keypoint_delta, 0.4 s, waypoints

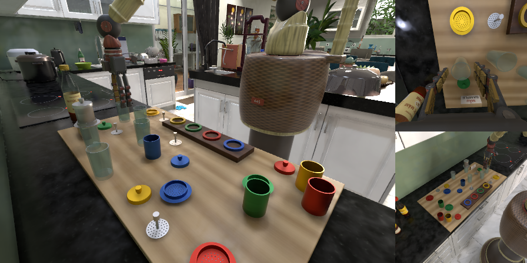R -324 236 792, 0 100 -1, 70 -1 -72, 70. Camera 341, 0 43 90, 100 -1 0

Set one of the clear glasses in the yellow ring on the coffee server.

R501504500527500471471501528
